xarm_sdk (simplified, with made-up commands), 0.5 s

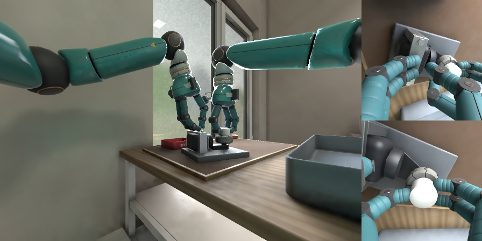R 610 -59 70, 0 -1 -100, 79 -61 0, 26, tips 0 -21 129, 12 22 131, -12 22 131. L 586 19 99, 16 -30 -94, 65 -68 33, 8, tips 0 14 146, 12 -10 145, -12 -12 146. Base. Head 8 0. Camera 172 13 113, 99 14 0, 14 -99 0
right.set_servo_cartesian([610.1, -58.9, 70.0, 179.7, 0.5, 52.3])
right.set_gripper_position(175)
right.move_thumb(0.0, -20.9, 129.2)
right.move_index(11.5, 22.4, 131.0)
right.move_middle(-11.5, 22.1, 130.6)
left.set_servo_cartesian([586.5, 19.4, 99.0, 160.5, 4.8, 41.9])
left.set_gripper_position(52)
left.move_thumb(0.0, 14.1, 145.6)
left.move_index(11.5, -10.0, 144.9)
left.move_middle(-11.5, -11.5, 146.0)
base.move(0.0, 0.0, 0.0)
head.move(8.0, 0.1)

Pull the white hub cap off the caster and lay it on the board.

right.set_servo_cartesian([611.1, -59.0, 94.9, 179.7, 0.3, 52.4])
right.set_gripper_position(76)
right.move_thumb(0.0, -4.9, 119.4)
right.move_index(11.5, 5.2, 122.2)
right.move_middle(-11.5, 5.8, 123.1)
left.set_servo_cartesian([587.8, 17.3, 86.4, 160.8, 5.3, 41.6])
left.set_gripper_position(126)
left.move_thumb(0.0, 14.4, 145.7)
left.move_index(11.5, -24.3, 151.3)
left.move_middle(-11.5, -18.3, 148.8)
base.move(0.0, 0.1, 0.0)
